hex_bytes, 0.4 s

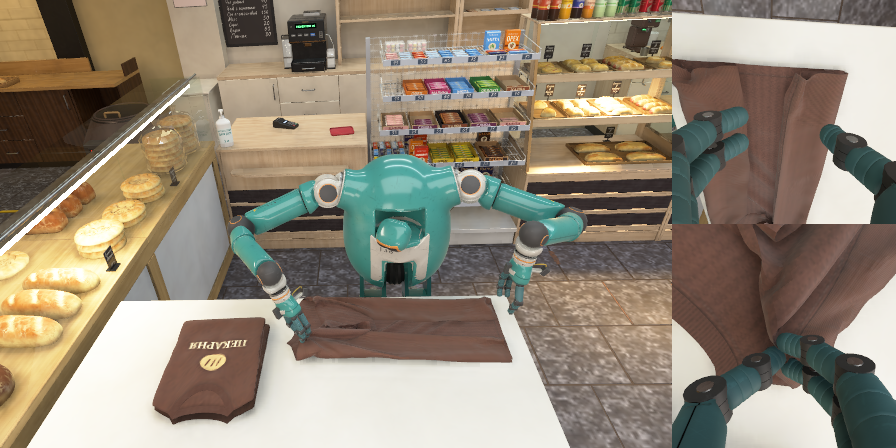R -157 1019 972, 34 93 -16, 67 -35 -65, 0, tips 0 -7 146, 12 3 147, -12 5 148. L 453 915 978, -14 99 0, -3 -1 -100, 55, tips 0 37 145, 12 -35 147, -12 -35 147. Base. Camera 1910, -3 54 84, 100 5 0

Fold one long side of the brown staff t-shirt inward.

8187AD8BE89E77D7E1FFC8008008008008008008008008008008008008008008008FC800800800800800800800800800800800800
